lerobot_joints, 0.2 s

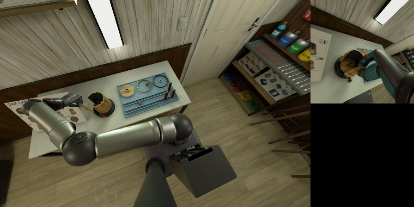R joints -85 74 -60 51 18 73 86, 455 508 294, 3 -2 -100, 82 -57 4, 7, tips 15 34 124, 23 57 125, 7 56 125, -10 43 56, -22 41 51. Torso joints 875. Base. Camera 0 137 918, 41 -15 -90, -35 -94 0
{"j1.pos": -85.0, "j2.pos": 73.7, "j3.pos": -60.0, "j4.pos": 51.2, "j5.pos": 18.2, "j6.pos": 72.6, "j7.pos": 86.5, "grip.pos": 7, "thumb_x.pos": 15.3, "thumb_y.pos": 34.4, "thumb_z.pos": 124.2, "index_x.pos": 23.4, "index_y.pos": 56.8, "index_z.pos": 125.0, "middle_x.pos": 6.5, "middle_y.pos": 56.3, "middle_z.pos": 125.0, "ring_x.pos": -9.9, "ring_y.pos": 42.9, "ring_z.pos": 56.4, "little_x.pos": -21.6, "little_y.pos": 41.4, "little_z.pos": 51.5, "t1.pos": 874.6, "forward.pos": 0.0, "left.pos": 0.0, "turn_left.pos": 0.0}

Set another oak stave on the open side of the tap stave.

{"j1.pos": -86.8, "j2.pos": 79.8, "j3.pos": -60.5, "j4.pos": 53.1, "j5.pos": 18.0, "j6.pos": 66.7, "j7.pos": 89.7, "grip.pos": 0, "thumb_x.pos": 15.8, "thumb_y.pos": 41.8, "thumb_z.pos": 122.0, "index_x.pos": 22.7, "index_y.pos": 53.9, "index_z.pos": 124.0, "middle_x.pos": 6.0, "middle_y.pos": 52.4, "middle_z.pos": 124.0, "ring_x.pos": -10.1, "ring_y.pos": 43.2, "ring_z.pos": 56.2, "little_x.pos": -21.2, "little_y.pos": 41.4, "little_z.pos": 51.5, "t1.pos": 874.2, "forward.pos": 0.0, "left.pos": 0.0, "turn_left.pos": 0.0}
